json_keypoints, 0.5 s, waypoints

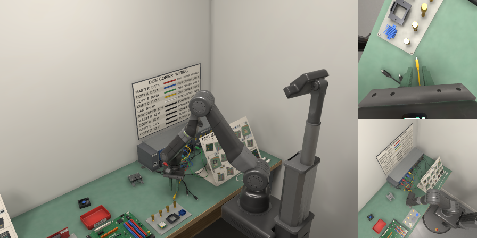R 449 200 64, -10 14 -98, 82 57 0, 25. Base. Camera -664 1061 1189, 69 -57 -44, -65 -76 -4
{"arm": {"points": [461.2, 182.6, 182.0, 430.7, 187.0, 63.9, 467.6, 212.3, 63.8]}, "base": [0.0, 0.0, 0.000]}

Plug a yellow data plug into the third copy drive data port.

{"arm": {"points": [473.2, 204.7, 148.9, 442.5, 207.9, 30.8, 478.5, 234.6, 30.6]}, "base": [0.1, 0.0, 0.000]}
